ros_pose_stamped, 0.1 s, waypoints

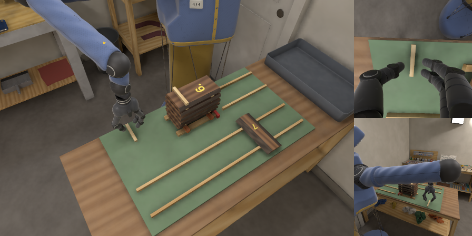R 629 -437 76, -1 -1 -100, -39 92 0, 42, tips 0 -33 177, 15 31 178, -15 31 178. Base. Camera 1326 -326 1032, -59 9 -80, 14 99 1
pose: {position: {x: 0.6292, y: -0.4368, z: 0.0759}, orientation: {x: 0.199, y: -0.980, z: 0.003, w: 0.004}}
gripper: {position: 0.0416}
thumb: {thumb_x: 0.0000, thumb_y: -0.0327, thumb_z: 0.1766}
index: {index_x: 0.0152, index_y: 0.0315, index_z: 0.1776}
middle: {middle_x: -0.0152, middle_y: 0.0313, middle_z: 0.1785}
base: {forward: 0.0000, left: 0.0000, turn_left: 0.000}

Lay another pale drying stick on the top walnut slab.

pose: {position: {x: 0.6311, y: -0.4367, z: 0.0676}, orientation: {x: 0.199, y: -0.980, z: 0.003, w: 0.003}}
gripper: {position: 0.0360}
thumb: {thumb_x: 0.0000, thumb_y: -0.0287, thumb_z: 0.1766}
index: {index_x: 0.0152, index_y: 0.0285, index_z: 0.1786}
middle: {middle_x: -0.0152, middle_y: 0.0263, middle_z: 0.1785}
base: {forward: -0.0002, left: 0.0002, turn_left: 0.000}
